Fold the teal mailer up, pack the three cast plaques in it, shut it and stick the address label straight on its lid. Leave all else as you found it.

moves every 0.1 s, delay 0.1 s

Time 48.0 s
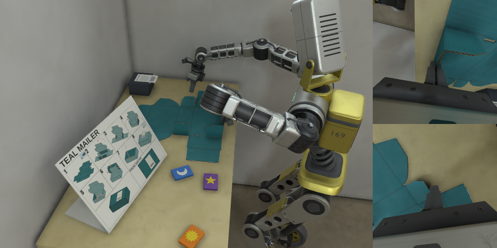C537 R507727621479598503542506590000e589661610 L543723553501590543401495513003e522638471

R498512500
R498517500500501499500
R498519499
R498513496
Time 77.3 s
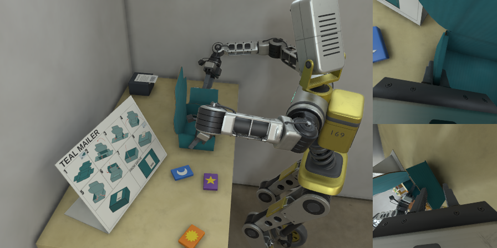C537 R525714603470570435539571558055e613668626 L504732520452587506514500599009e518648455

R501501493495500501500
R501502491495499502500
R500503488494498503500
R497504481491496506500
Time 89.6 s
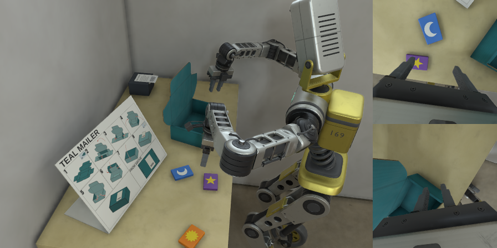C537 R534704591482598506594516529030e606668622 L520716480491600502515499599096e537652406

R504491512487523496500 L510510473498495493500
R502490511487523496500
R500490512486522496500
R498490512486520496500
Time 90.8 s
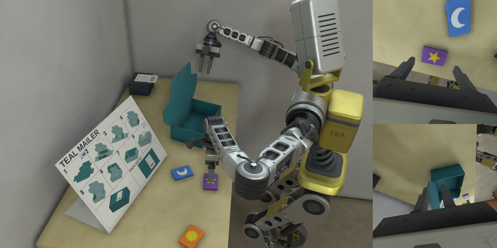C537 R518689607479587455591500458030e596664616 L523720471500600500509500600096e542656402

hold
R500500501501500501500
hold
R500501500
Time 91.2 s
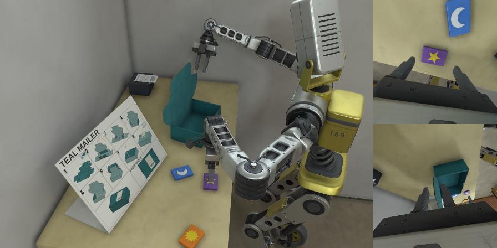C537 R517689607478587455591501458030e596664616 L523720471500600500509500600096e542656402

hold
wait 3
L500500499
L501499498
hold
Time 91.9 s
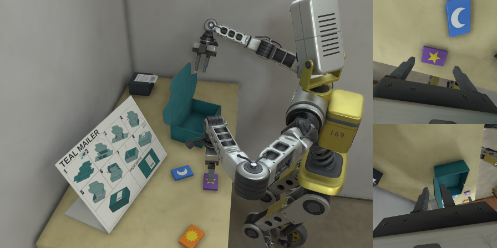C537 R517689607478587455591501458030e596664616 L523720470500600500509500600096e542657401

hold
hold
L501512499
L501523499
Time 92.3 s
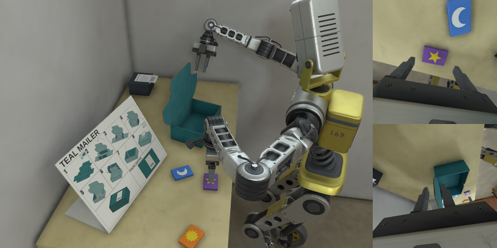C537 R517689607478587455591501458030e596664616 L524723470500600500509500600096e542657401

L501527498
L501525498
L501523499e497509502
L500519500e498510500
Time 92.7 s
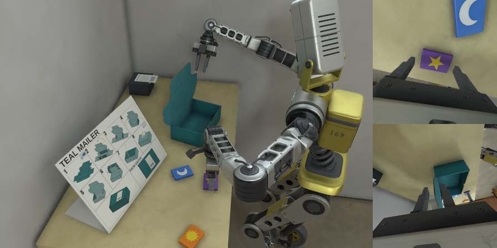C537 R517689607478587455591501458030e596664616 L524732469500600500509500600096e541660402

L500511500
hold
hold
hold
L500500500500500499478
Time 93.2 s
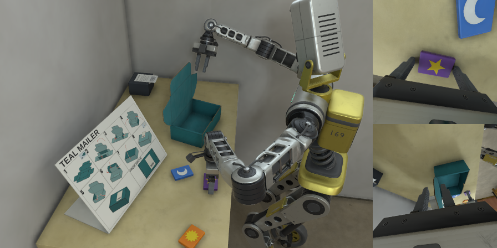C537 R517689607478587455591501458030e596664616 L524735469500600500509500600096e541662402

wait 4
L500500500500500500496
hold
hold
L500484500
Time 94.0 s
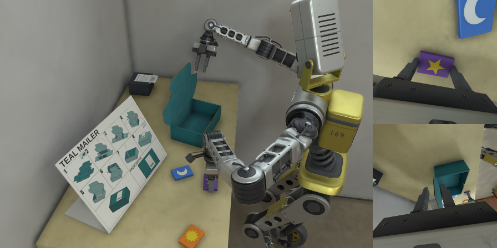C537 R517689607478587455591501458030e596664616 L524735469501600500509500600077e540662402

L500469501500499501500
L497466506500495501500
L494471512500489500500
L490477520500482499500
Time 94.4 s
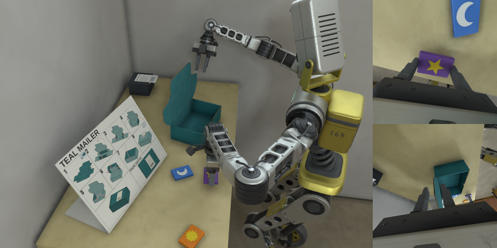C537 R517689607478587455591501458030e596664616 L523723471500600500504500600077e540659403

L487481526500477500500
L486484530500474500500
L485486532500472500500e479482531
L486487533500473500500e481482532
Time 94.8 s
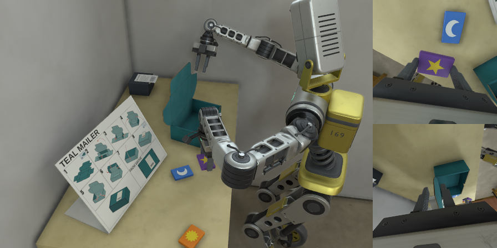C537 R517689607478587456591501458030e596664616 L517715485501600499463501593077e531652415

L488488535500475501500e483485533
L492491538500478501500e484487536
L496493541501481500500
L500497545501486500500
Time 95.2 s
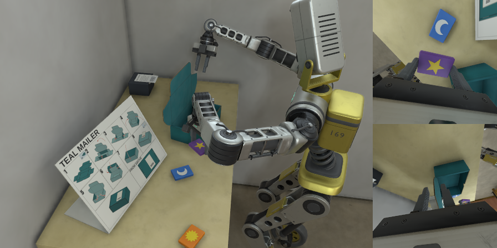C537 R517689607478587456591501458030e596664616 L513710499500600499437501577077e524646431

L503500547500489500500
L504501549500491500500
L505501550501492500500e494496548
L506501550501492501500e498496549
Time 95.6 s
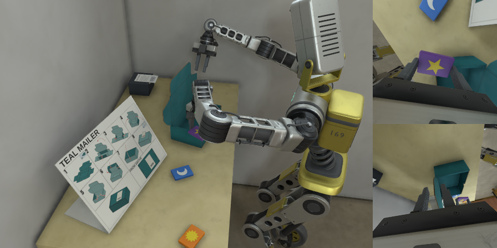C537 R517689607478587456591501458030e596664616 L514710520501600499425501566077e519644452

L506501549500492501500e501499549
L506501549500492500500e504501548
L505501550501491500500
L506502550501491500500
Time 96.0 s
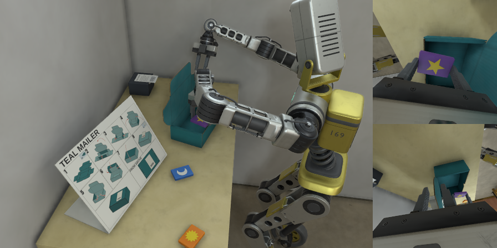C537 R517689607478587456591501458030e596664616 L517711542501600499417501555077e521644474

L505502549500492500500
L505501548500492501500
L505501544501493501500
L503500528501496500500
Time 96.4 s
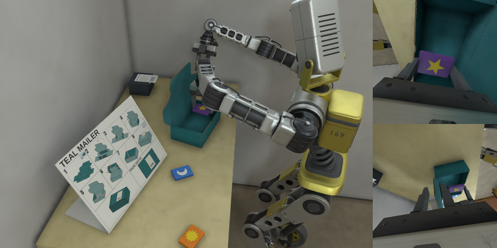C537 R517689607478587456591501458030e596664616 L520712566501600500410501543077e528648495

L500500510
hold
L499500500500500501500
hold
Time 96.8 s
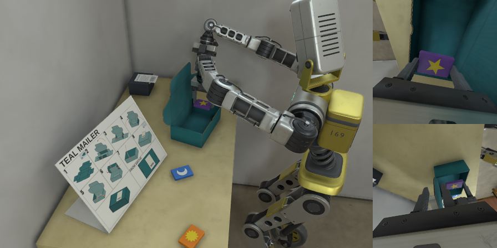C537 R517689607478587456591501458030e596664616 L520712568501600500409501542077e530649497

hold
hold
L500515499
L500530499
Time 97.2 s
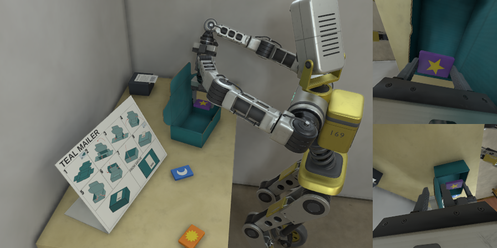C537 R517689607478587455591501458030e596664616 L520714568500600500409500542077e530650498

L500536500
L500533500
L501529500
L500523500
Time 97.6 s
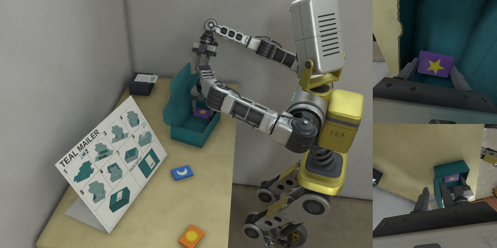C537 R517689607478587455591501458030e596664616 L520729568500600500409500542077e529658499

L500517500
L500512500
L500506500
hold
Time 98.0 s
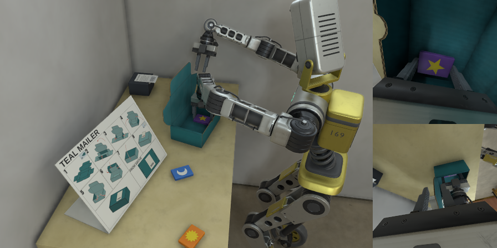C537 R517689607478587455591501458030e596664616 L520734568500600500409500542077e529661499

hold
L500501500500500500515
hold
hold
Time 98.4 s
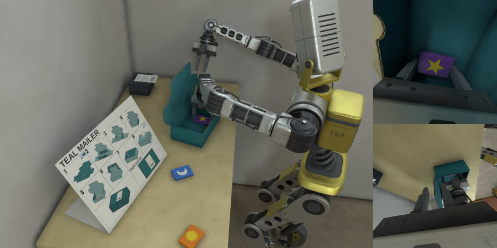C537 R517689607478587455591501458030e596664616 L520735568500600500409500542092e529661499

hold
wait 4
L500488500
L500468500
L499454500
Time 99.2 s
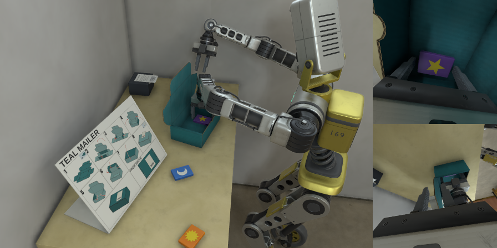C537 R517689607478587455591501458030e596664616 L520728568500600500409500542092e529658498

L499451499
L497460490500499499500e498475489
L492475476500497499500
L487488463500495500500
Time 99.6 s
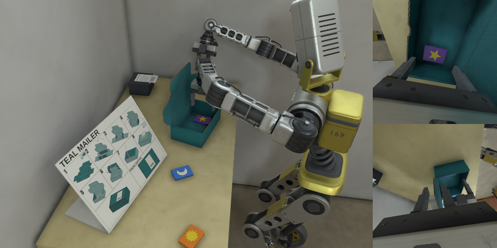C537 R517689608478587455591501458030e596664616 L519712565500600500409500541092e527647492

L485496456500494500500
L485499453499494500500
L485500452499494500500
L484500453500494500500
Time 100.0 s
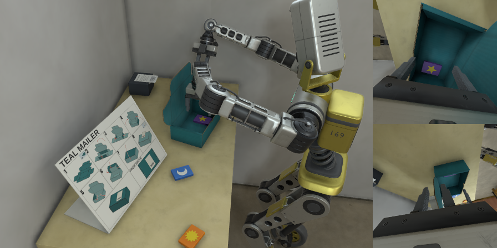C537 R517689607478587455591501458030e596664616 L512710543500600500405500532092e521644472

L484500453500495499500
L484500453499495499500
L484499453499494500500e501496458
L485499453500494500500
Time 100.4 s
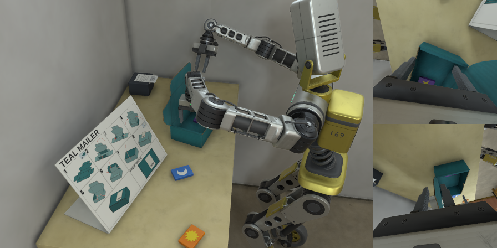C537 R517689607478587455591501458030e596664616 L505710525500600500403500525092e519643453

L485500453500493500500
L486503454499491500500
L488506456499487500500
L491510459499483500500
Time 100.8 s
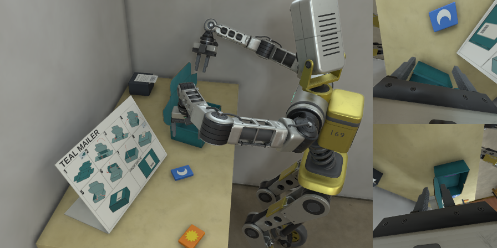C537 R517689607478587455591501458030e596664616 L498711502500600500400500509092e522645435

L494513461500478500500
L495516463500475500500e511506472
L496517464500473500500
L497513473499479500500
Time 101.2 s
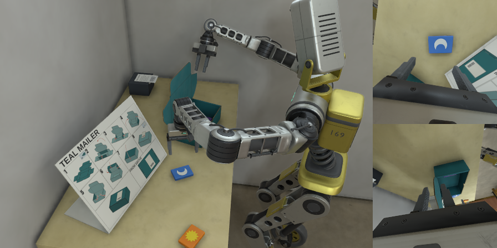C537 R517689607478587455591501458030e596664616 L496717488500600500402500478092e527649422

L499507487499489500500
hold
L500500500
hold
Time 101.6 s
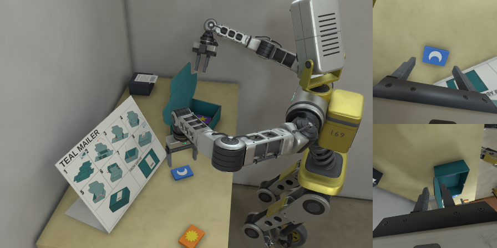C537 R517689607478587455591501458030e596664616 L496720482500600500407500463092e528650420

L500500500
L500500500
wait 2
L500511500501500500504
L499523500
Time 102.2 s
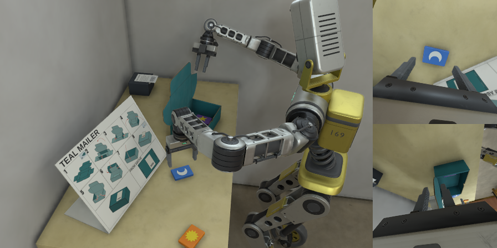C537 R517689607478587455591501458030e596664616 L496723482500600500407500463096e528650419

L499527500
L499525501
L500522500
L500519500
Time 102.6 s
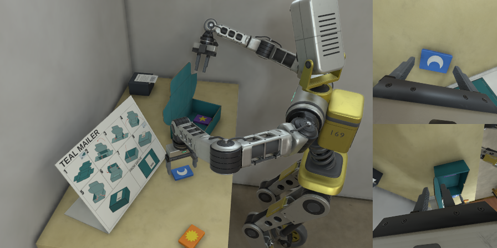C537 R517689607478587455591501458030e596664616 L495733482500600500407500463096e526654421

L500511500
hold
hold
L500500500500500500477
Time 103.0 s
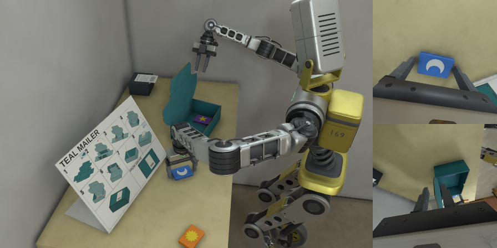C537 R517689607478587455591501458030e596664616 L495735482500600500407500463095e526655421

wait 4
L500500500500500500495
hold
hold
L500484500
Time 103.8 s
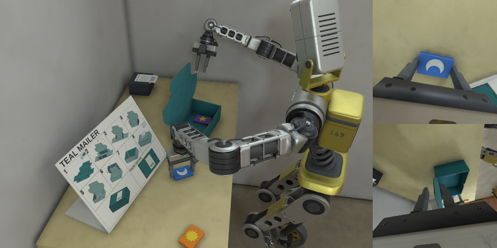C537 R517689607478587455591501458030e596664616 L495735482500600500407500463077e526655421

L500468502500501500500e503487499
L501464507500505500500
L502468513499511500500
L502472522499518500500
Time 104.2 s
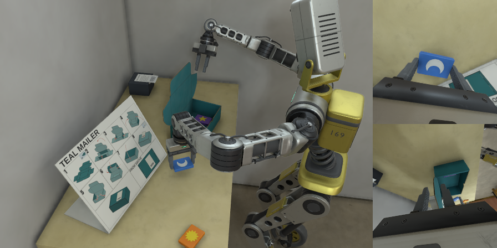C537 R517689607478587455591501458030e596664616 L496721485500600500404500471077e527650422

L503475531500523499500
L504479536500524499500
L506484539500523500500
L508489542501519500500e491491534
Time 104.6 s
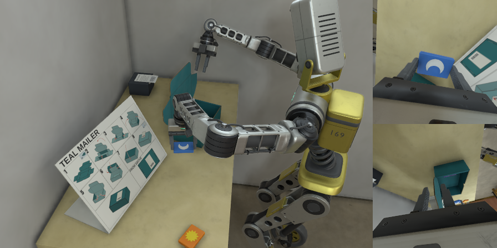C537 R517689607478587456591501458030e596664616 L498712500500600499400501506077e522646434

L510493544501515500500e493491535
L512497546500512501500
L514500547500509500500
L515502547500507500500
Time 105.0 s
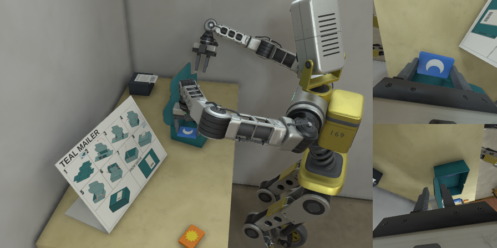C537 R517689607478587456591501458030e596664616 L503710520500600499403501525077e519643451

L515502548501507500500
L514502548501507500500
L514501548501507500500
L514502546500507500500
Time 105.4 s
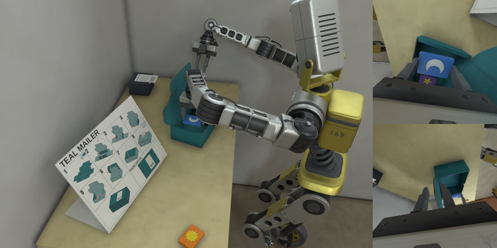C537 R517689607478587456591501458030e596664616 L509711541501600500407501536077e520645471

L513501542500507501500e511501541
L508501527
L503500511501502500500
hold
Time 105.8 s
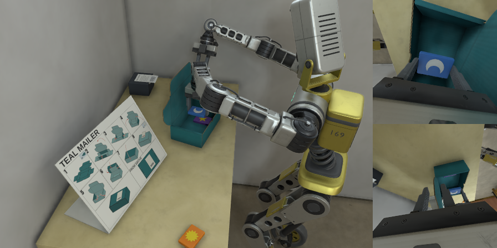C537 R517689607478587455591501458030e596664616 L513712554500600500409500542077e523646483

hold
hold
L500514500
L500529500
